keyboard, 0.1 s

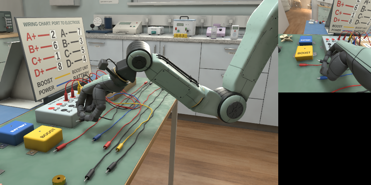R -163 312 681, -30 91 -30, -66 3 75, 0, tips 23 44 129, 25 68 130, 8 54 75, -14 52 68. Base. Camera 1084, 0 30 95, 100 -1 0

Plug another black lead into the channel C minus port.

> a4 r13 w9 i5 q4 l1 thumb 0 2 -1 index 0 -1 -1
